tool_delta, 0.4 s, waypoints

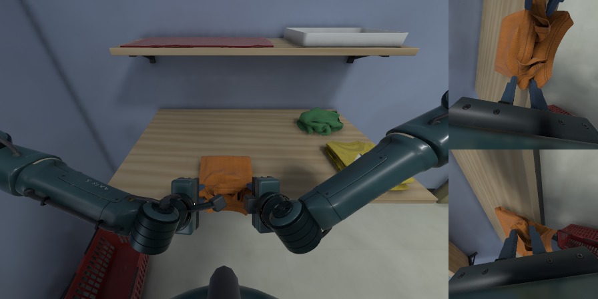R 74 387 304, -17 60 78, 0 79 -61, 26. L -65 387 299, 20 61 77, 0 78 -62, 26. Base. Head 0 38. Camera 1207, 0 62 79, 100 0 0

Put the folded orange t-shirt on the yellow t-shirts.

R499505494500500500503 L501504495500499501500 B500500500 E500500
